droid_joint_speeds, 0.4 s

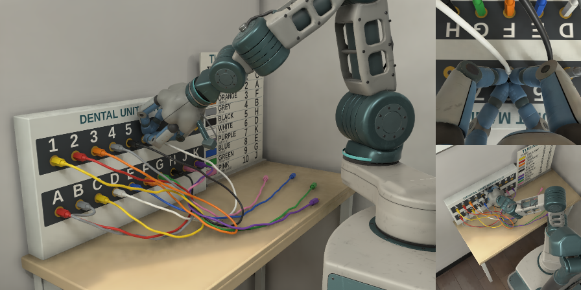R joints 43 -94 5 129 41 2 -13, 609 68 1023, 83 -1 -55, 40 71 58, 4, tips 0 -14 155, 15 0 155, 0 9 153, -8 0 153. Torso joints 559. Camera -70 745 1212, 58 -79 -23, -81 -59 -1

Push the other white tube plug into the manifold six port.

[-0.01, -0.06, -0.03, 0.05, 0.05, 0.01, 0.05, 1.00, 0.000, -0.019, 0.012, 0.026, 0.000, 0.020, 0.000, 0.026, 0.019, -0.026, 0.000, 0.020, 0.000]
